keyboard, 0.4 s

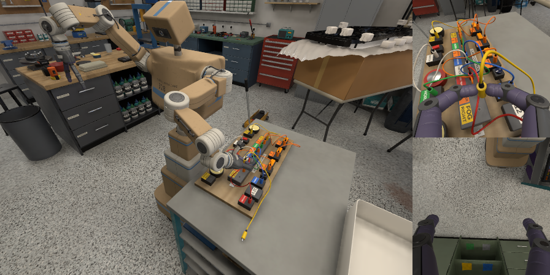R -623 326 865, -1 100 -2, 80 0 -60, 126, tips 0 -74 146, 0 74 147. L 174 568 581, 64 55 54, 64 1 -77, 8, tips 0 13 130, 0 -11 131. Base. Camera 1551, 0 60 80, 100 0 0

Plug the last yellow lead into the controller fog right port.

L> a1 f24 w1 i1 x8 thumb 0 2 2 index 0 -4 2
